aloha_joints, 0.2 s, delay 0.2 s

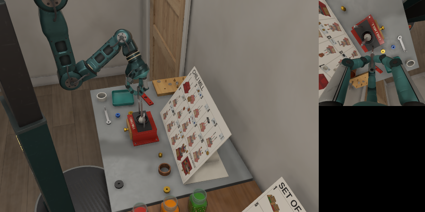R joints 13 -5 132 -39 -103 -132, 327 -135 204, 1 -5 -100, -18 98 -5, 8, tips 0 -11 152, 11 6 152, -11 6 152. Torso joints 829. Base. Camera -202 -985 1025, 45 59 -67, 81 -58 3
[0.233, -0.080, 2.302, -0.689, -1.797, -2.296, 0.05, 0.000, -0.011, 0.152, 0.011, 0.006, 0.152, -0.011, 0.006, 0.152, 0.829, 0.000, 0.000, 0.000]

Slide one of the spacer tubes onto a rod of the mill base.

[0.247, -0.081, 2.287, -0.668, -1.786, -2.291, 0.00, 0.000, -0.002, 0.147, -0.002, 0.000, 0.144, 0.003, -0.003, 0.143, 0.829, 0.000, 0.000, 0.000]
